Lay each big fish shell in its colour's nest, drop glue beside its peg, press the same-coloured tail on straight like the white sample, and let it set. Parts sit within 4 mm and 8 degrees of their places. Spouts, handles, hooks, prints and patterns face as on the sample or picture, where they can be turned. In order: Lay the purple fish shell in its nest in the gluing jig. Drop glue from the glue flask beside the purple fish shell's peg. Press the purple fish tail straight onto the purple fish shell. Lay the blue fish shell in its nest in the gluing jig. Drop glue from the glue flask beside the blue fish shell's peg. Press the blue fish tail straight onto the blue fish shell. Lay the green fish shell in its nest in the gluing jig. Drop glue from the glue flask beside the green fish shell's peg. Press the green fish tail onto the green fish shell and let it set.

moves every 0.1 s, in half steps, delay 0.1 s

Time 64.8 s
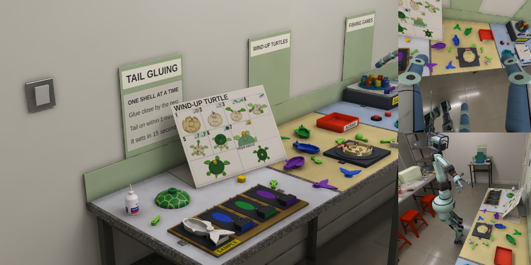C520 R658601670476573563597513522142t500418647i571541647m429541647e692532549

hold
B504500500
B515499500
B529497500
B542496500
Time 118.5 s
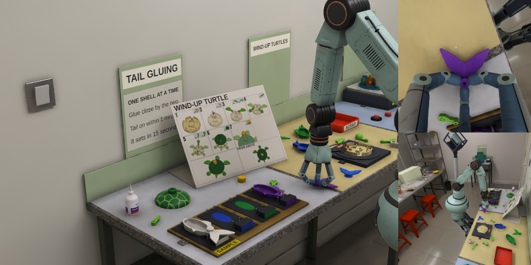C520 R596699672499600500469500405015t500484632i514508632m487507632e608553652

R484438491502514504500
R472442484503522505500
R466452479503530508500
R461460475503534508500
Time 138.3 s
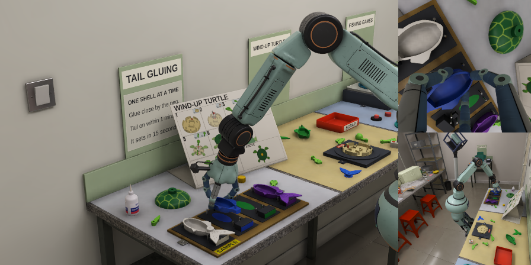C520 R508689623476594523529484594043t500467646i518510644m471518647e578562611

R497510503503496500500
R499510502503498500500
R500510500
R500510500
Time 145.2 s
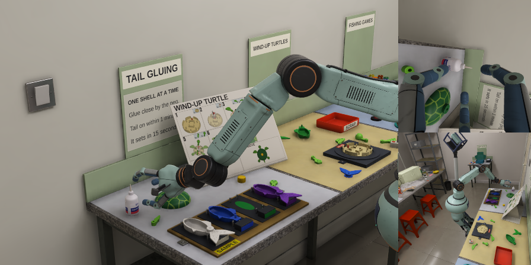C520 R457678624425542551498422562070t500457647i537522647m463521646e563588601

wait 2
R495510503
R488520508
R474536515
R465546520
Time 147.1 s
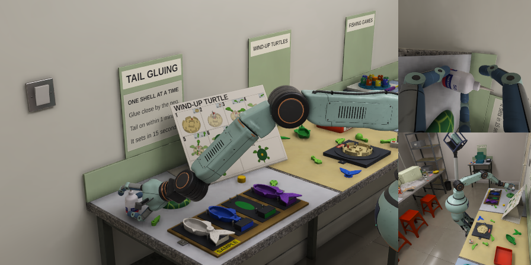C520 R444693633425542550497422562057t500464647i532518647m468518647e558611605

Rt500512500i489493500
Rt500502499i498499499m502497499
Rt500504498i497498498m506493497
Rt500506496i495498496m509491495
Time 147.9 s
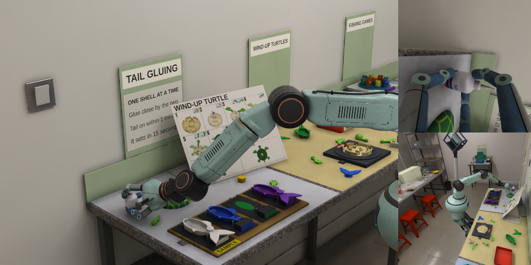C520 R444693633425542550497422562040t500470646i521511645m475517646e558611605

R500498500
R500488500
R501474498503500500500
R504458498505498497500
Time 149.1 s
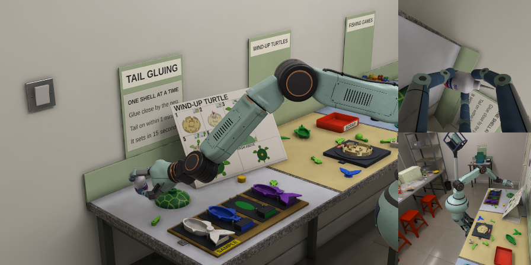C520 R453674631425540553474409532040t500471647i520511645m474516647e563589603

R532486493530488483500
R533490492530488483500i495500499m508490497
R533492492530490481500
R535494493530490481500
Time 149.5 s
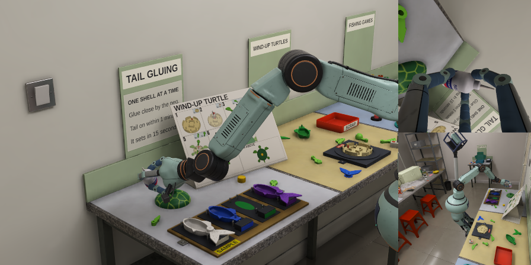C520 R460672629426537555460409508040t500471647i520512645m473516647e565584602

R535494493530490481500
R535498493528490482500
R535500493530490483500
R533500492531490482500
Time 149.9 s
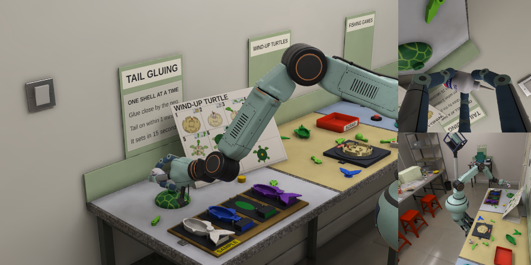C520 R468671627426535557448416485040t500471647i519512645m473515647e567580600

R535500490530490481500i497498499
R536502491530490481500
R536502494530492481500
R535504493530492481500
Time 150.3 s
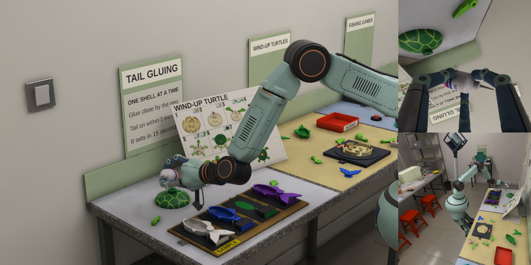C520 R476671626426532559439430462040t500470647i520512645m473515647e568577599

R533504492530490481500
R535504493531490482500
R535504493531490482500
R535504493528490482500
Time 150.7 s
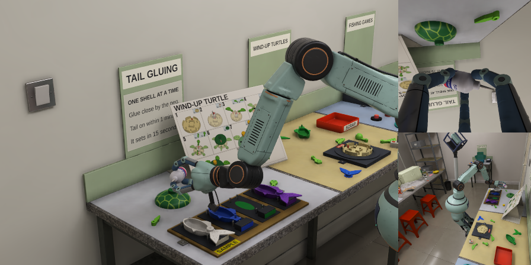C520 R483671624426529561434450443040t500470647i520512646m473515647e569576597

R535502493528490482500
R533502492530492481500i497499499m510492497
R532504493530492481500
R532504493530490481500
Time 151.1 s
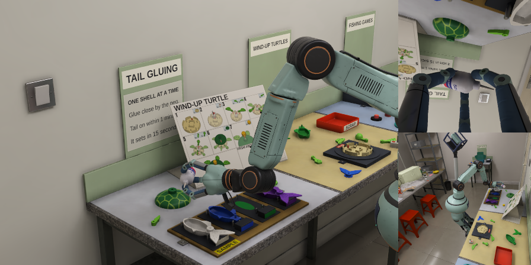C520 R491672622425526561433474430040t500470647i520512646m474516647e570575595

R532502493531490482500
R532502493530490483500
R532502493528490482500
R532502493530490481500
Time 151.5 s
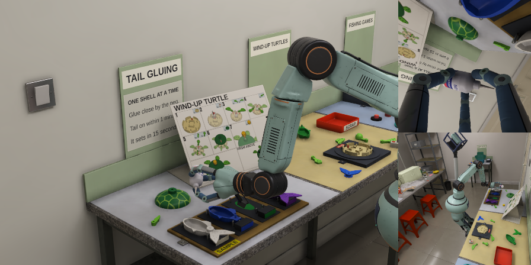C520 R498673621424523561438500422040t500471647i520512646m474516647e570575594

R532502493530490481500i497500499m509490496
R531502495528490482500
R531502495530490483500
R531502495531490482500
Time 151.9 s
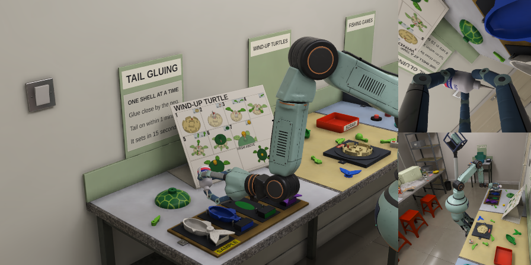C520 R505673619422521559446526420040t500471647i521512646m474516647e570575592

R529502493530490481500
R529502493528490482500
R532502493530490481500
R529502493528490482500
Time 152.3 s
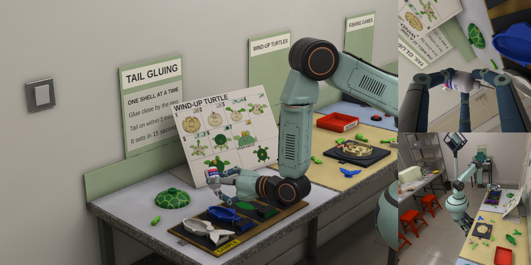C520 R512673618420519557458551425040t500471647i521512646m474516647e571575591

R525502495524492487500
R521502497520494488500
R517502499516494490500
R511500499511496493500
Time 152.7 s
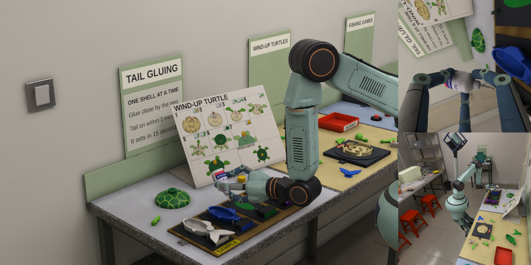C520 R517673617419517556469568433040t500471647i521512646m474516647e570576590

R506500500505498497500
hold
R501502498
hold
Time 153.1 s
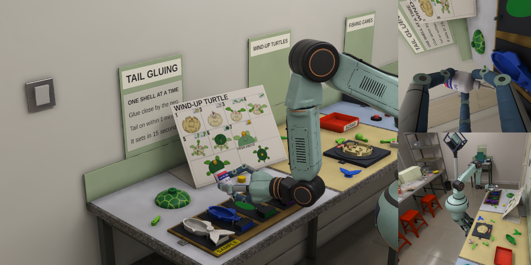C520 R518673617418517555472571435040t500471647i521512646m474516647e570576590

R500500500
hold
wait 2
R498500499504500498500
R497502497508498494500
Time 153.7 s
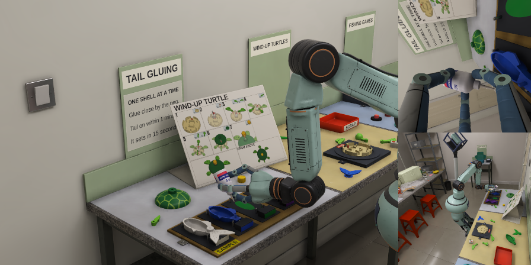C520 R518674617418517555472572436040t500471647i521512646m474516647e570576590

R497506495513498490500
R495508493519496487500
R495510490522496487500
R494512492520496486500
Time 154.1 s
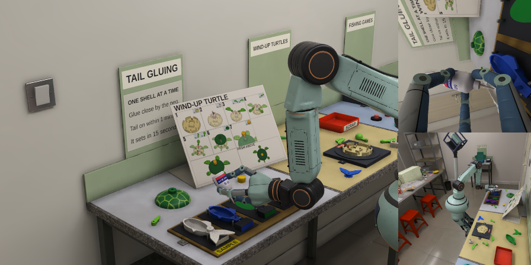C520 R517675615418517555480582446040t500471647i521512646m474516647e570578588

R495512493519496487500
R495512493518496489500
R497514495516496490500
R497516495513498490500
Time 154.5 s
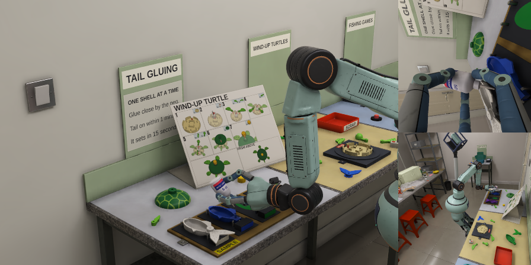C520 R516678614418517555490590457040t500471647i521512646m474516647e568581587

R497522497509498492500
R497526497507498495500
R498526499
R501522498
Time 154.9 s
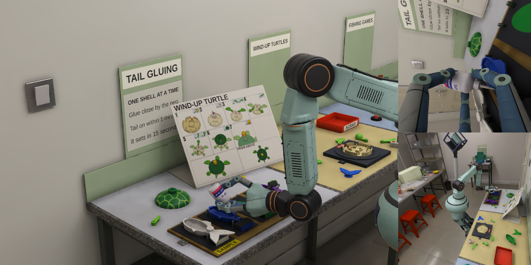C520 R515683613418517555494592462040t500471647i521512646m474516647e566586586

R500514500
R500508500
R500504500i497501499
R500500500
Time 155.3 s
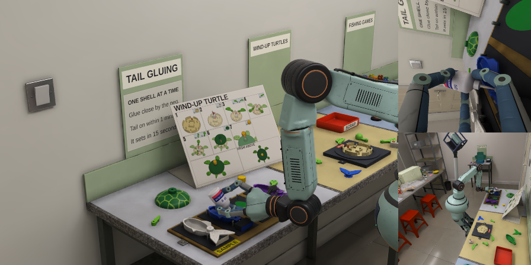C520 R515686613418517555494592462040t500471647i521512646m474516647e566588586

R500490500
R500480500
R502472501499500502500
R503470503495502503500
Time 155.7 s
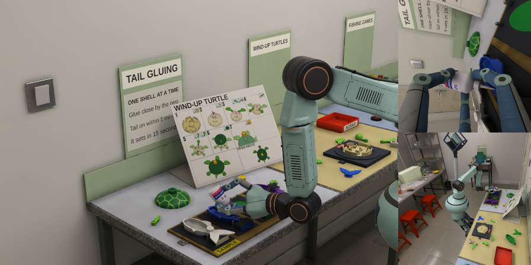C520 R516682613418517555493592461040t500471647i521512646m474516647e567584586

R503472505488502508500
R505476507482504511500
R505480510480506514500
R508484509476506516500
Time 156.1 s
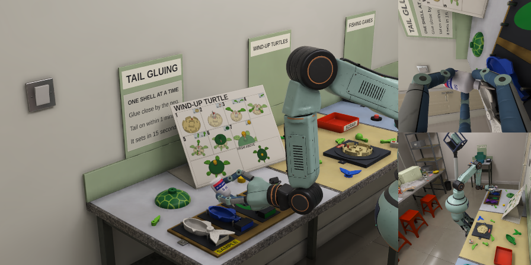C520 R516677615419517555485586451040t500471647i521512646m474516647e569579588

R506486508476504516500
R505488510480504514500
R505492507485504511500
R503494505488502508500
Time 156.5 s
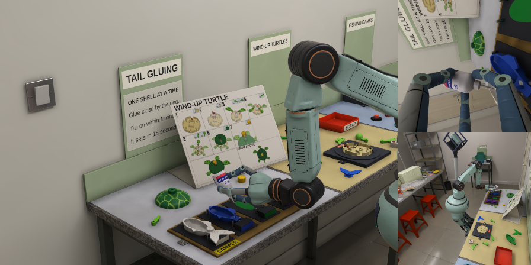C520 R518674616419517555475575439040t500471647i521512646m474516647e570576589

R502496504492502506500
R502498501495502503500
R500500500i498500500
hold
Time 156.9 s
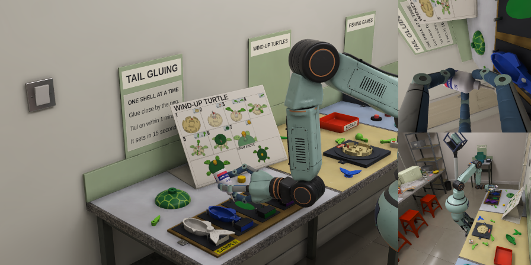C520 R518673617419518555472571436040t500471647i521512646m474516647e571576590

hold
hold
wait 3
R497500500497500503500
R493500502492502506500
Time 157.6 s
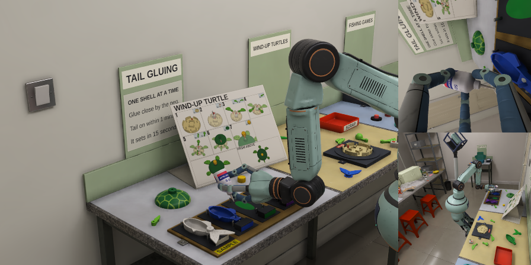C520 R518674617419517555471571435040t500471647i521513646m474516647e570576590

R486498504485506508500
R478498505480508512500
R472498505473508516500
R471498507470510517500
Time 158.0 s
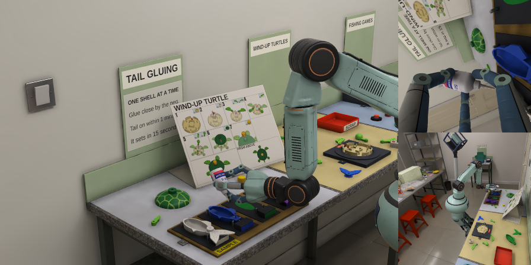C520 R513673618420518557462557428040t500471647i521512646m474516647e571575591

R469496508469510518500
R468496507470510519500
R469498505470510519500
R469498505469510518500
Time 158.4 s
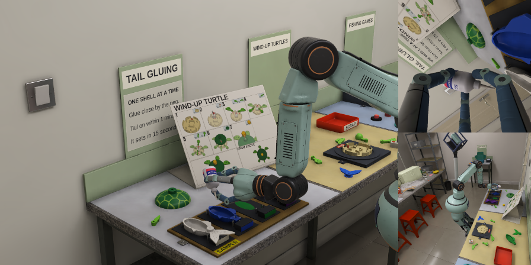C520 R507673620422520559449533421040t500471647i521512646m474516647e571575593

R468496507469510518500
R469496508470510517500
R469498508470510517500
R469498505470510519500
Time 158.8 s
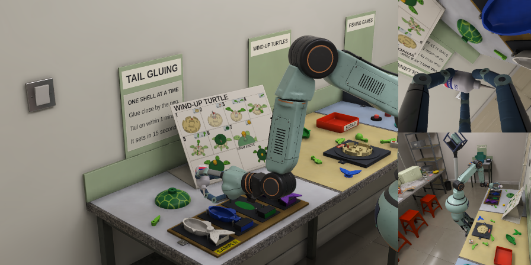C520 R500673621424524560440507421040t500471647i521512646m474516647e571574594

R469498505470510519500
R468498507469510518500
R468496507469510518500
R468496507470510519500
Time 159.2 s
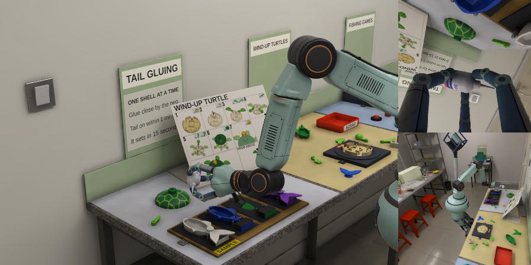C520 R493672623425527560434480427040t500471647i521512646m474516647e570575596

R468498507470510519500
R467498508469510518500
R467496508469510518500
R468496507470510517500
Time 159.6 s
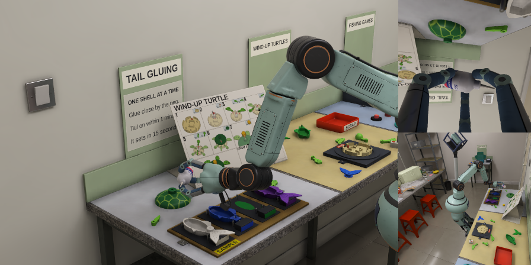C520 R485672624426530560434455440040t500471647i521512646m474516647e570575598

R468498507469510518500
R467498508470510519500
R465498507472510518500
R466496506469510518500
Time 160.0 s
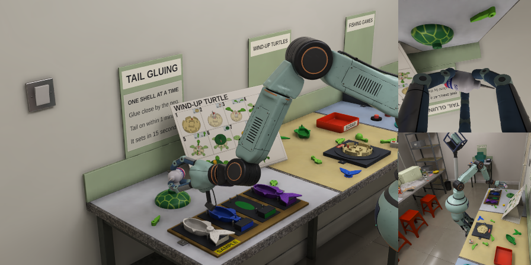C520 R478671626426533559437434459040t500471647i521512646m474516647e569577599

R468496507469510518500
R467496508469510518500
R465498507470510519500
R465498507470510519500
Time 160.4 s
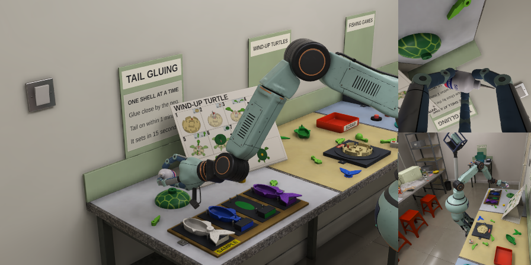C520 R470671628426536557446418481040t500471647i521512646m474516647e568578601

R467498508470510517500
R468498507470510517500
R468500507469510518500
R467500508469510518500
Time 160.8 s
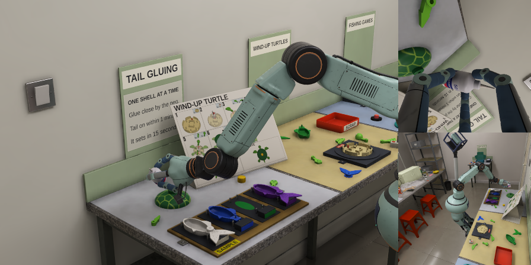C520 R463671629426539554457410505040t500471647i521512646m474516647e566581603

R467500508472510518500
R468504507472510518500
R468508507469510518500
R468508507469510518500
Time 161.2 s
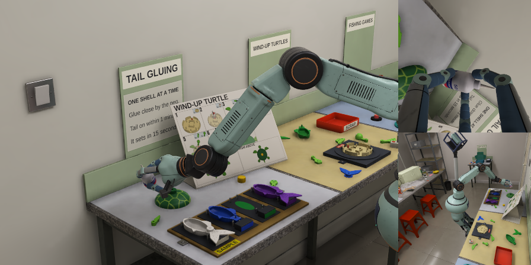C520 R455672631424541551471409530040t500471647i521512646m474516647e565585604

R468512507470512517500
R468518507470512517500
R471524507470512517500
R472528505470512517500
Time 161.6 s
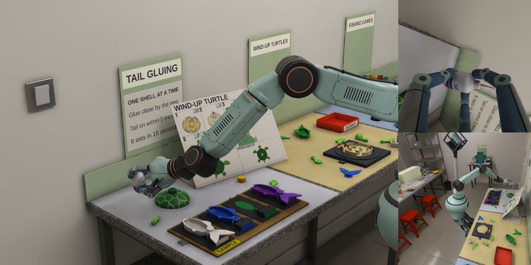C520 R449676632424543549486416552040t500471647i521512646m474516647e562592606

R475534505474510515500
R480538504478510513500
R486542504484506510500
R490546502489504507500
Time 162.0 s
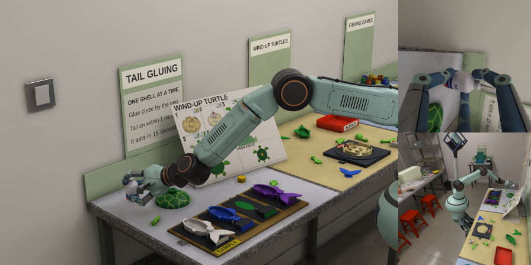C520 R444684633423543547498425566040t500471647i521512646m474516647e559601606

R496536502
R500524500
R501510498
hold
